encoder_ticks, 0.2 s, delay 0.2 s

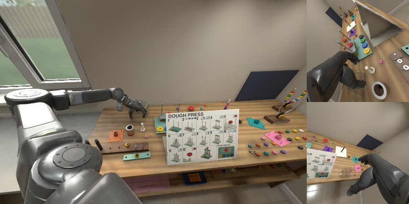R joints 114 30 -77 66 -95 86 -159, 587 -176 497, 0 0 -100, 96 26 0, 96, tips 15 -12 123, 21 106 124, 4 106 125, -13 107 122, -28 104 102. L joints 57 95 -73 103 111 -42 -41, 377 462 149, 2 4 -100, -81 59 1, 63, tips 15 -8 125, 24 -86 125, 6 -86 125, -10 -40 66, -22 -40 59. Torso joints 356. Base. Head 40 36. Camera 62 58 644, 61 52 -59, 64 -77 0
3340,2395,1174,2798,963,3030,244,96,15,-12,123,21,106,124,4,106,125,-13,107,122,-28,104,102,2700,3132,1222,3224,3308,1570,1587,63,15,-8,125,24,-86,125,6,-86,125,-10,-40,66,-22,-40,59,356,0,0,2048,2503,2459

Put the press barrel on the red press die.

3340,2394,1175,2797,963,3030,243,96,15,-12,123,21,106,124,4,106,125,-13,107,122,-28,104,102,2728,3167,1064,3156,3535,1567,1238,64,15,-8,125,24,-86,126,6,-86,125,-10,-40,65,-22,-40,59,356,0,0,2048,2502,2458
